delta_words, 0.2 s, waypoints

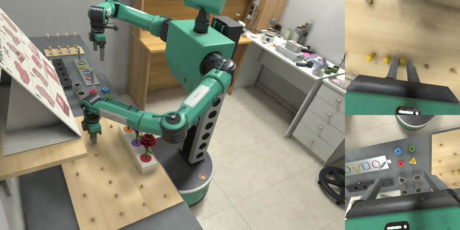R -303 655 1289, 0 100 0, 49 0 -87, 110. L -240 883 869, 0 100 -1, 49 -1 -87, 23. Base. Camera 922, 9 62 78, 99 -15 0

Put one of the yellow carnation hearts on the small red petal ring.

R right 0 L right 0 close 7 B500500500
